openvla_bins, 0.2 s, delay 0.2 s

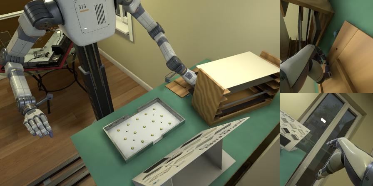R -370 166 720, 59 81 -8, 35 -34 -87, 96, tips 15 -12 123, 21 106 124, 4 106 125, -13 107 122, -28 104 102. L 356 -47 1142, 50 34 80, -61 -52 60, 10, tips 17 -29 106, 18 -65 108, 6 -43 74, -9 -40 66, -22 -39 60. Base. Camera 763, -5 -74 -68

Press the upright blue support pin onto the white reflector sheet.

128 128 128 128 128 128 255 128 128 128 128 128 128 128 128 128 128 128 128 128 128 128 127 130 129 106 108 152 28 128 128 128 128 128 128 128 128 128 128 128 128 128 128 128 128 128 128
